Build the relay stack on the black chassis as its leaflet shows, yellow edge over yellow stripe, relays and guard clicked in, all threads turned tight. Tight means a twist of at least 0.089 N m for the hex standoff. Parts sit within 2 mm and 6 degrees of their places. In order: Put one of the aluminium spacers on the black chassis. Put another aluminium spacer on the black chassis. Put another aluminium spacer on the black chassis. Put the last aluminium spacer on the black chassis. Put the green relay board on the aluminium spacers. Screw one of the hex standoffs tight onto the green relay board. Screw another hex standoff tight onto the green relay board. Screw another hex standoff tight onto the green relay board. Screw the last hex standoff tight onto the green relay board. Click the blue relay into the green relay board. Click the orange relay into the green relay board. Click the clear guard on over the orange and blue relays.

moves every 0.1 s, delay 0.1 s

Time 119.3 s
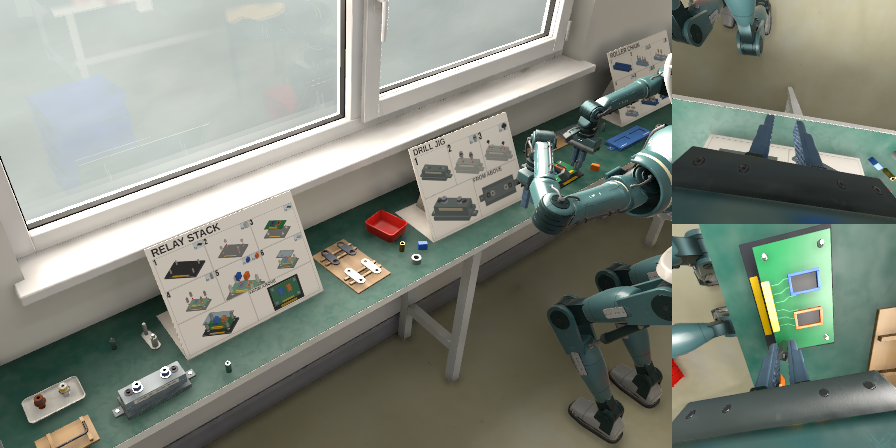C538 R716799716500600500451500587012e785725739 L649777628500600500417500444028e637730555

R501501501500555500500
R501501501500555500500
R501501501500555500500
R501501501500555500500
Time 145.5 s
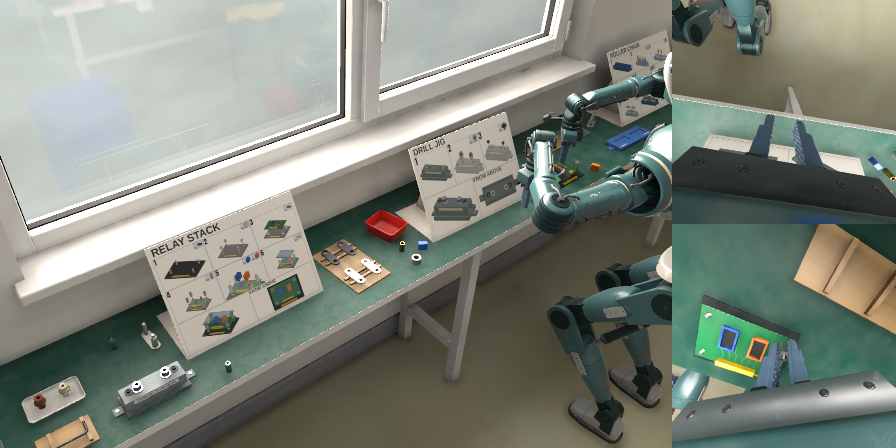C538 R707799728500600500545500589012e780727738 L648777628500600500417500444028e637730555

R501500500499556500500
R501500500499555500500
R501500500499555500500
R501500500499556500500e498494499
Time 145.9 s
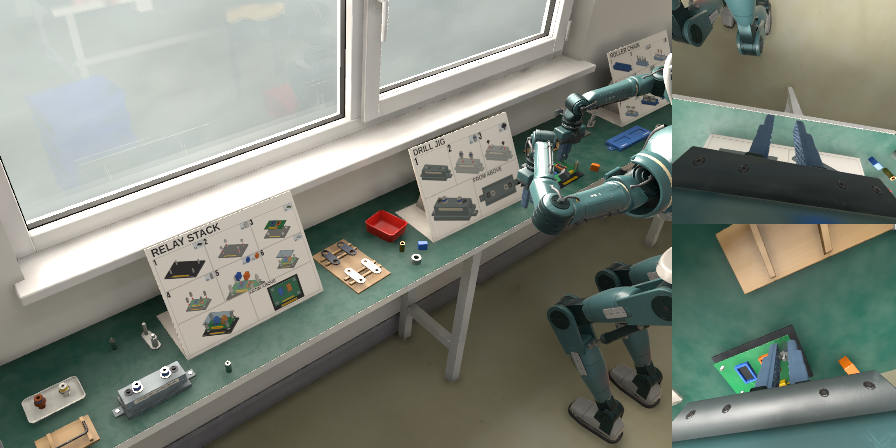C538 R707799729500600500596500528012e779726738 L648776628500600500417500444028e637730555

R501500500499555500500
R500500499499555500500
R500501499499555500500
R500501500499555501500
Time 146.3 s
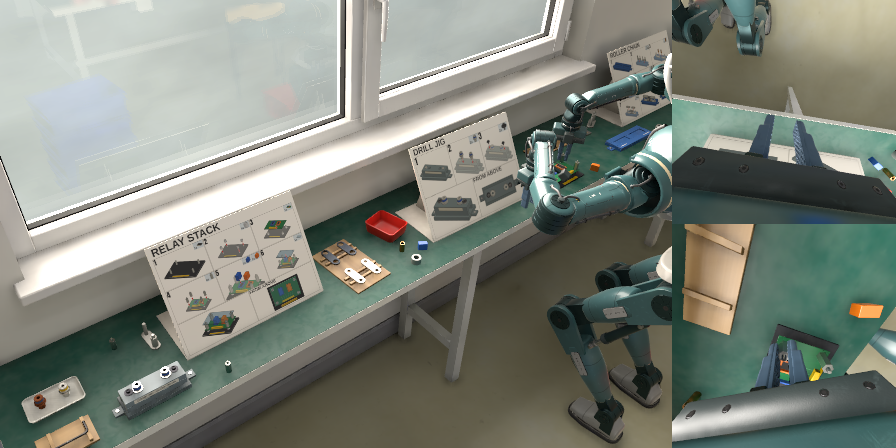C538 R707799729500600500586500449012e779724738 L649777628500600500417500444028e637730555

R500501500499555501500
R500501500499543500500
R500501500500522500500
hold
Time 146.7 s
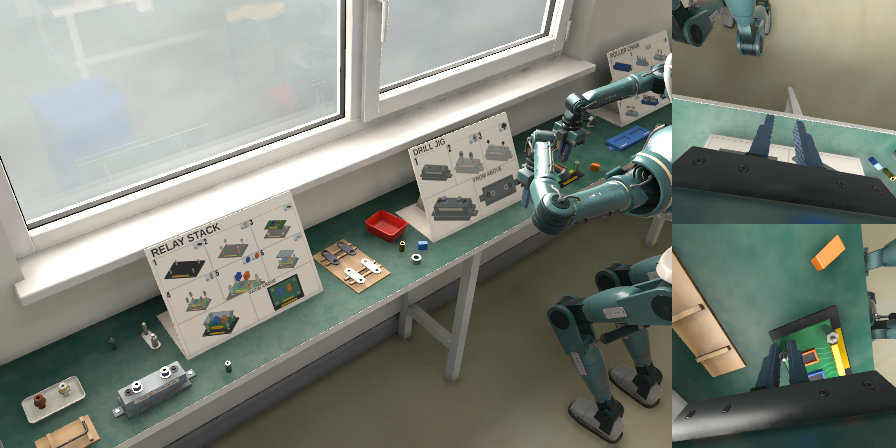C538 R707799728500600500543500410012e779724738 L649777628500600500417500444028e637730555

hold
hold
R500501500500500500510
R500501500500500500509
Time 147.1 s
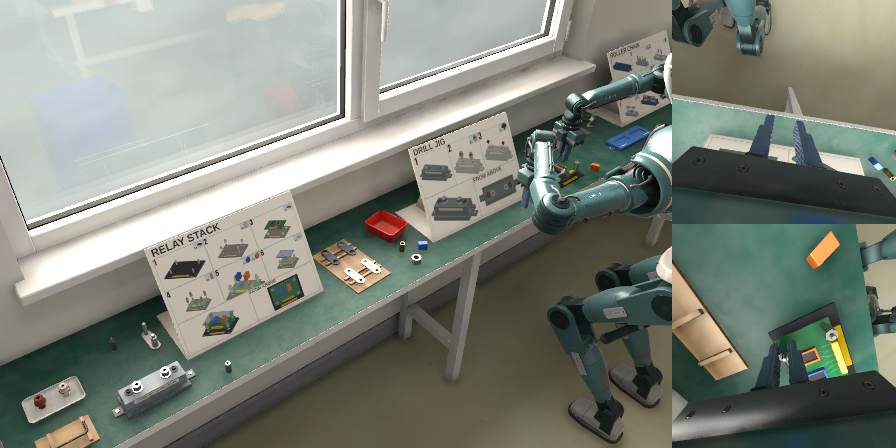C538 R707799728500600500542500409016e779724738 L649777628500600500417500444028e637730555

hold
hold
R500499500500487501500
R500499500500466501500e501499500
